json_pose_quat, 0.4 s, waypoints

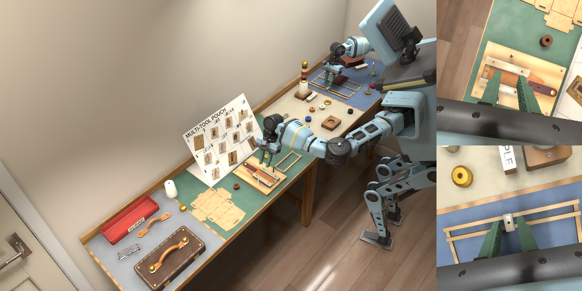R 547 -226 857, 6 31 -95, 98 -20 -1, 26. L 524 608 931, 3 38 -92, 100 -9 -1, 27. Base. Camera -93 1666 2213, 47 -56 -68, -82 -56 -11
{"right": {"position": [0.547, -0.226, 0.857], "rotation": [0.103, -0.766, -0.622, -0.123], "gripper": 0.026}, "left": {"position": [0.524, 0.608, 0.931], "rotation": [0.133, -0.726, -0.660, -0.141], "gripper": 0.027}, "base": [0.000, 0.000, 0.000]}

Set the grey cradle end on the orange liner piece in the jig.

{"right": {"position": [0.543, -0.225, 0.827], "rotation": [0.104, -0.764, -0.625, -0.122]}, "left": {"position": [0.524, 0.608, 0.930]}}
